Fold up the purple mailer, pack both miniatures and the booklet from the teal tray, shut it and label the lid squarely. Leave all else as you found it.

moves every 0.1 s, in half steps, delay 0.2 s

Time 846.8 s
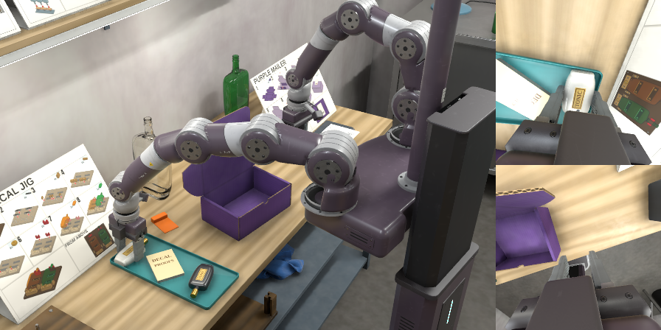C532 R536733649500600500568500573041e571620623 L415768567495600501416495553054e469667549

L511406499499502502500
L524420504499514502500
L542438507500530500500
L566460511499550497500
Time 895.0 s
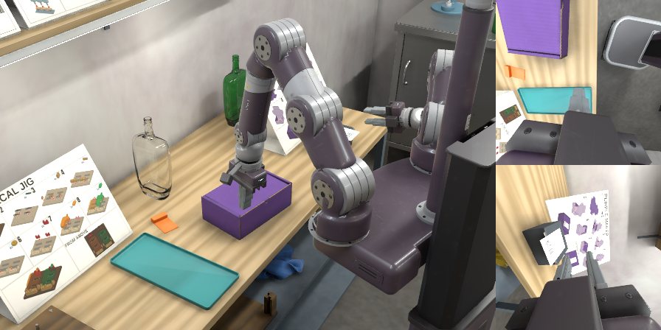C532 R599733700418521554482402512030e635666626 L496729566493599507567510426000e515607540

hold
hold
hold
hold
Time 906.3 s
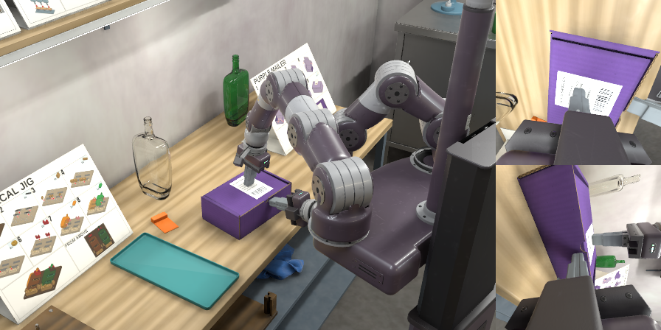C532 R516758610429524566482403516000e561675571 L501752626488598512573517433000e522646572

L533508469
L533508469
L533508469
L531504470497500497500
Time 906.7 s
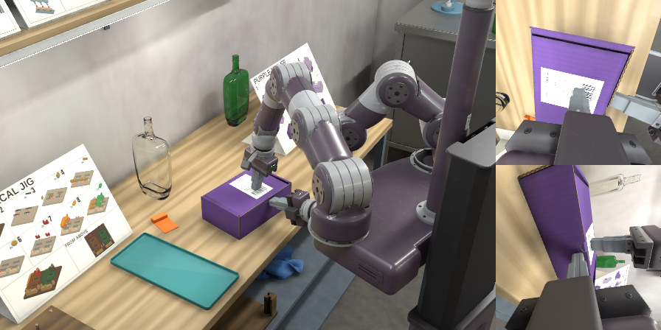C532 R516758610429525566482403516000e561675571 L506752620488599511573516433000e525642571

L520486477
R500498500 L502466486497500497511
R512492489 L481452481
R523486482500500500510 L465452464498500499527
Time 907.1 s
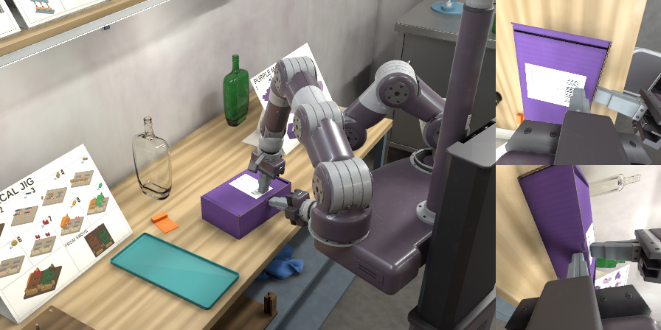C532 R516758610429525566482403517000e561675571 L509748616490599510573514433010e526637570

R531480489500500500508 L450452446
R534474505502500501519 L440454437500500500517
R537466529 L435456433
R542460547500500500514 L435458433497500501516
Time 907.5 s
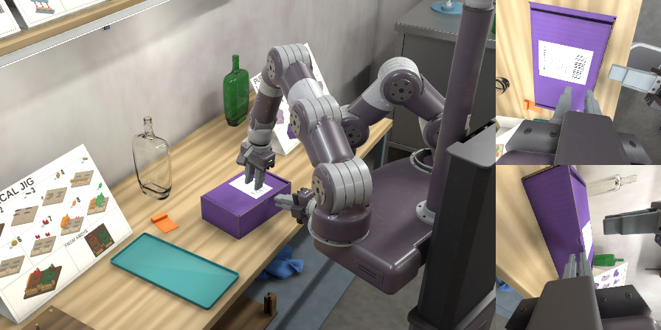C532 R522754609429524566482403516019e562671570 L499739606490599510573514433044e520627562

R545456556e520460567 L435458433497500501500e481480473
R546456559501500503513 L440458437
R546454559 L463472459
R546454559502502501514
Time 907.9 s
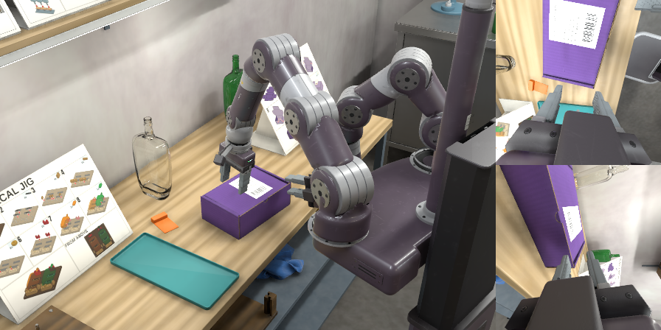C532 R531745620429525566482403517046e567662584 L485730592490599510573514433060e513618551

R546454559
R543458556
R527474534
R509490511
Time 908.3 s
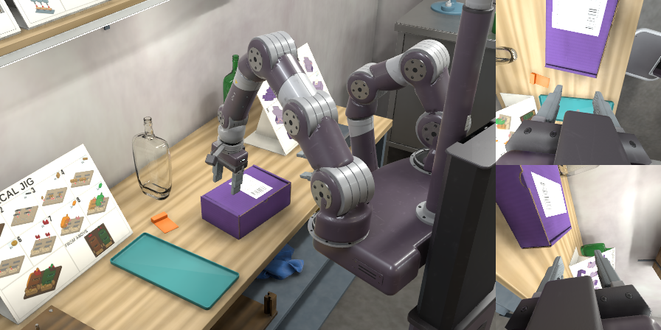C532 R542735633429524566482403517060e579653597 L483729591490599509573514433060e512617550

R500496500
hold
hold
hold
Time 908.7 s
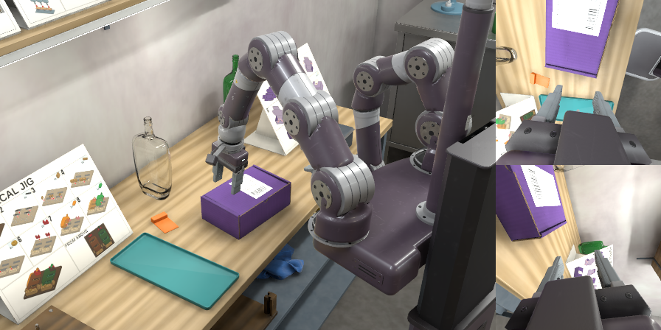C532 R542735634429524566482403516060e580652598 L483729590490599509573514433060e512617550

hold
L503498499
hold
hold
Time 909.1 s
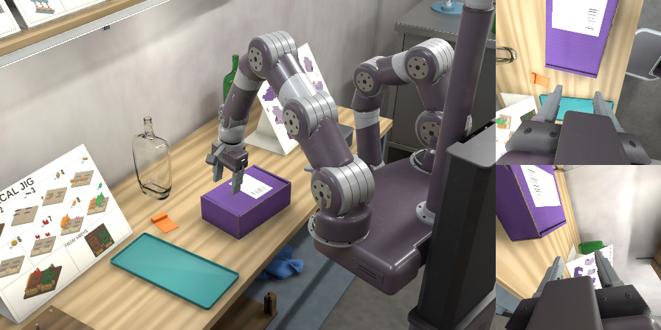C532 R542735634429524566482403516060e580652598 L484729591490599509573514433060e512617550

hold
hold
hold
hold
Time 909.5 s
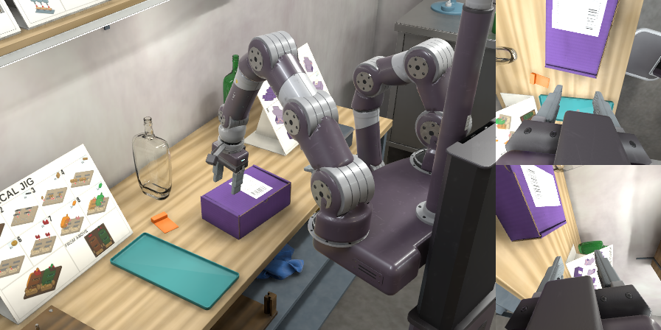C532 R542735634429524566482403516060e580652598 L484729591490599509573514433060e512617550

hold
hold
hold
hold
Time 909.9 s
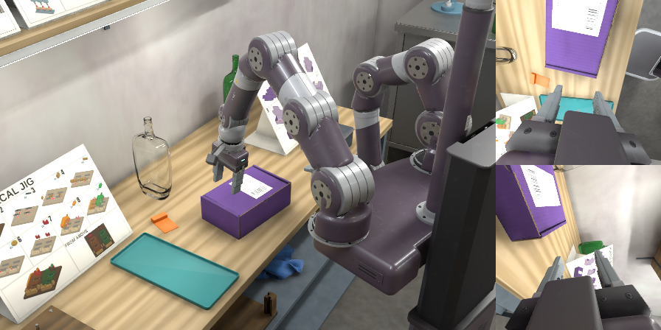C532 R542735634429524566482403516060e580652598 L484729591490599509573514433060e512617550

done
